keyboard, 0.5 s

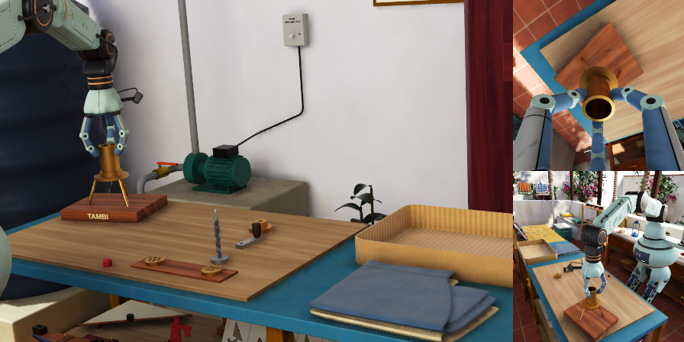R -389 390 2027, 0 100 -1, -3 -1 -100, 41, tips 0 -28 146, 25 15 145, -26 13 146. Base. Camera 1244, -2 23 97, 100 8 0

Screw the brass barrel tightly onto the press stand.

> a1 q1 z5 thumb 0 -1 0 middle -2 1 0
